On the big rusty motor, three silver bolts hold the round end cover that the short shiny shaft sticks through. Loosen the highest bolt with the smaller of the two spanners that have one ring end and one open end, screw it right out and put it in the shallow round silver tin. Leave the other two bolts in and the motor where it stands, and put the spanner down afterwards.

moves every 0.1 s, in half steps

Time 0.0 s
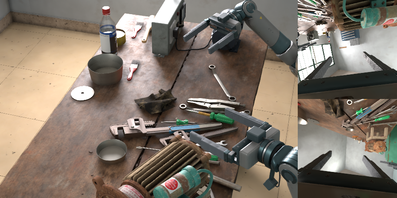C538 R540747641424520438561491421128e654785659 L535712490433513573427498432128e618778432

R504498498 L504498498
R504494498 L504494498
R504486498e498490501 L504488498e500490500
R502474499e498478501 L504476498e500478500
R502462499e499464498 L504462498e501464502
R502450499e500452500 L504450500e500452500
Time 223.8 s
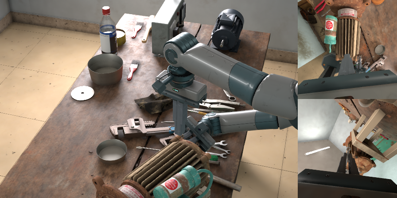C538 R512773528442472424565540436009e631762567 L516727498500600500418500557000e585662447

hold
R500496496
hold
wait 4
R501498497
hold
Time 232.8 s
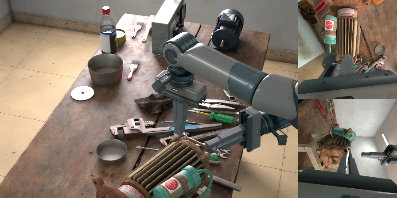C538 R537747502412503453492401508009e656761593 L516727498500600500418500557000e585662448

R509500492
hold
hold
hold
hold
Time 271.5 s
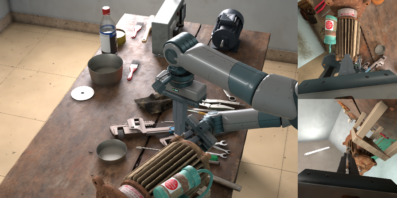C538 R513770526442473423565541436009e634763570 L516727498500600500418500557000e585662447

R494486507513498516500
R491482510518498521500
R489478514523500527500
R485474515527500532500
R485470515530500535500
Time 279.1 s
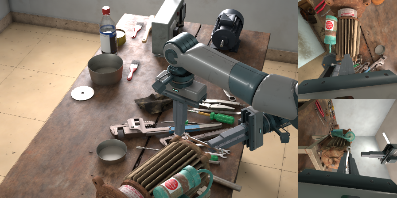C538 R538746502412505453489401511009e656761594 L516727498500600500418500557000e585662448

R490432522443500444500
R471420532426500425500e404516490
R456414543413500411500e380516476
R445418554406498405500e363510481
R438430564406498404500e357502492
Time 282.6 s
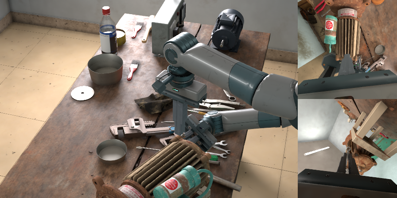C538 R513770526442473423566540436009e634763570 L516727498500600500418500557000e585662447

R499488503506500508500
R494486507512500517500
R491482510518500521500
R489478514523500527500
R487474516529498531500
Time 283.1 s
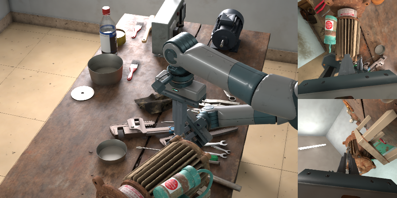C538 R511768528445475420559556442009e631763573 L516727498500600500418500557000e585662447

R486470517530498535500
R485466515531498537500
R487464515531498537500
R488462512531500537500
R491462510531500537500
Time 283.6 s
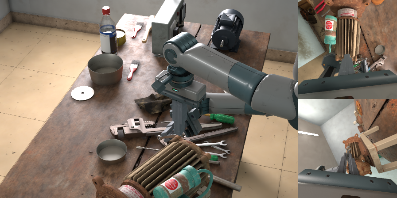C538 R507763532450482415544579458009e625764581 L516727498500600500418500557000e585662447

R493460509531498537500
R494460507533498536500
R496458506532498534500
R497458503530498535500
R499458503530498535500
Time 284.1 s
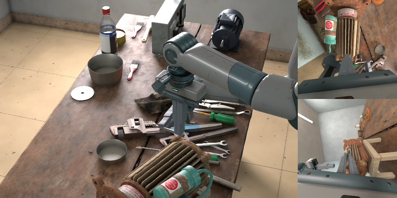C538 R504755535454493412519597482009e621763588 L516727498500600500418500557000e585662447

R502458499531498537500
R504458498532498534500
R506458498532498534500e482496519
R507458495532498534500
R508460494530498535500
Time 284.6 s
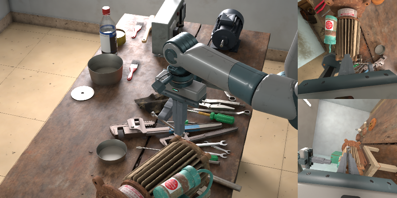C538 R504747535454504411494599508009e619763593 L516727498500600500418500557000e585662447

R511460491530498535500
R513460490530498535500
R514462487532498534500
R516462487532498534500
R518464486532498534500e489498514
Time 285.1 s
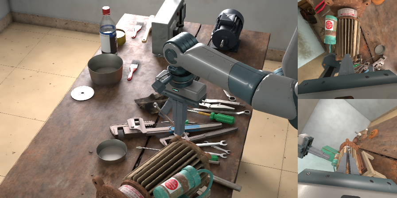C538 R505740533452514413469590531009e617762597 L516727498500600500418500557000e585662447

R520466485532498534500e491498510
R521468482532498534500e491498508
R522470481532498534500e493496509
R522470481532498534500e493498509
R524472479532498534500e494498507
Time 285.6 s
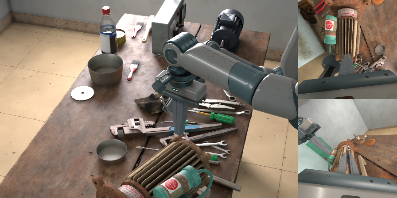C538 R509733530448522418448568551009e616762599 L516727498500600500418500557000e585662447

R525474478532498534500e495498504
R527478477532498534500e499500503
R527480477532498534500
R529482476532498534500
R528484475534498533500
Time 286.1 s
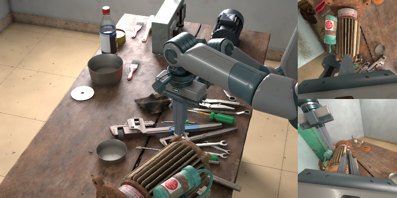C538 R514729526441527424434539565009e617762600 L516727498500600500418500557000e585662447

R530486474534498533500
R530488474534498533500
R530492474534498533500e512502488
R530494474534498533500e516502487
R530496474534498533500e519504488
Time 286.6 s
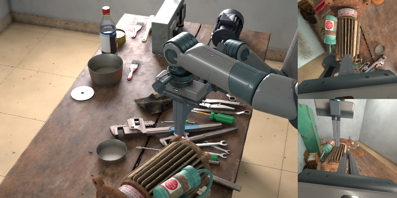C538 R519727520434530431429504570009e620762598 L516727498500600500418500557000e585662447

R530500474534498533500e521504489
R528502475534498533500e523504492
R528504475534498533500e525504493
R528508475535498535500e528504494
R528510475535498535500
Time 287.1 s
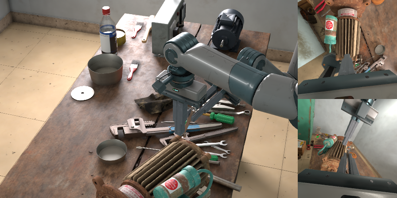C538 R525728515426528439432468567009e626763596 L516727498500600500418500557000e585662448

R526512475535498535500
R525514478534500533500
R525516478534500533500
R524520479534500533500
R524522481535498535500
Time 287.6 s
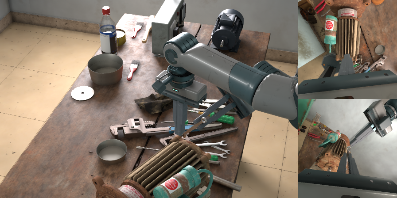C538 R529732511420524445443440556009e635763595 L516727498500600500418500557000e585662448

R522524481535498535500
R521526482535500535500
R518528486536500532500
R516528487536500532500
R515530489534500533500
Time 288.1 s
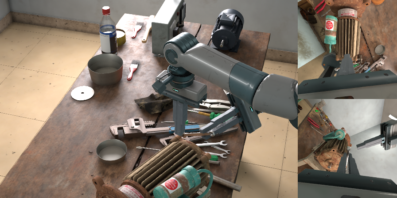C538 R533738507415515450464414536009e644763596 L516727497500600500418500557000e585662448

R513532490535500535500
R512532493535500535500
R508532494535500535500
R507532495534500533500
R506530498531502530500
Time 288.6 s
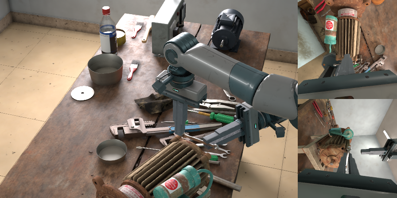C538 R535744505412506452485402515009e652762596 L516727498500600500418500557000e585662448

R502526499526502526500
R503520501522502521500
R501512502515500515500
R501500502503500503500
R503488501492500492500
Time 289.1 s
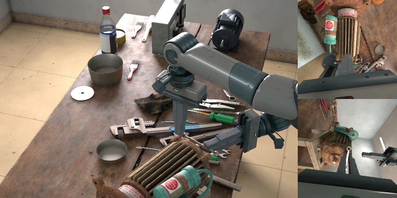C538 R535749504412501453498400502009e657761593 L516727498500600500418500557000e585662448

R506484498488500488500
R510486493489500490500
R516490487
R519494483497500497500
hold
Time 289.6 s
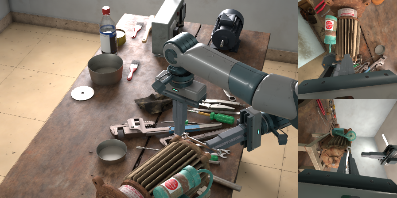C538 R537747503412504453492401508009e656761593 L516727498500600500418500557000e585662448

R509498492
R506500498
hold
hold
R507484506489500490500
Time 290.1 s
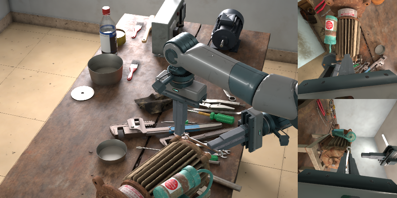C538 R538747502412504453492401508009e657761592 L516727498500600500418500557000e585662447

R512468512474500476500
R505446517457502457500
R492432521445502443500
R471420532426500425500
R456414543413498411500
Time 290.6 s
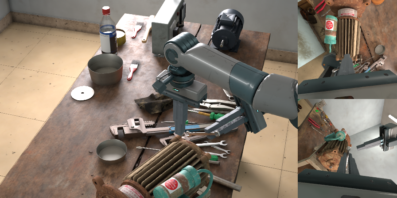C538 R535735507416518449457421543009e648762594 L516727498500600500418500557000e585662448

R443418555406498405500
R437430565406498404500
R432454573406498404500e374494507
R425472578404498404500
R424498581403500403500
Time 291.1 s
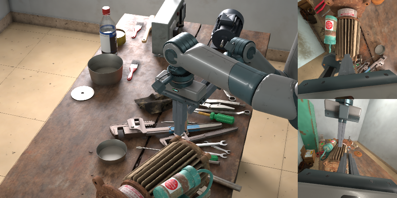C538 R520725522435531430428507569009e621763595 L516727498500600500418500557000e585662447

R422520582402500401500e445490519
R427546578400502400500e470496502
R433566571400502400500e485500485
R446586556400502400500e499504468
R459602542400502400500e505504456
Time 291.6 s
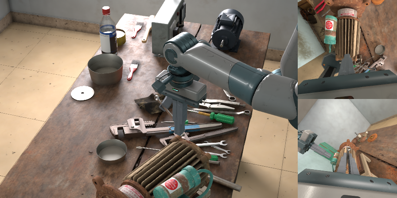C538 R505738537454514412468590531009e615762596 L516727498500600500418500557000e585662447

R480614524400502400500e516506443
R497620508401502399500e523506433
R516620487401502399500e532506423
R531614471401500399500e542504416
R543598459409500407500e548502416
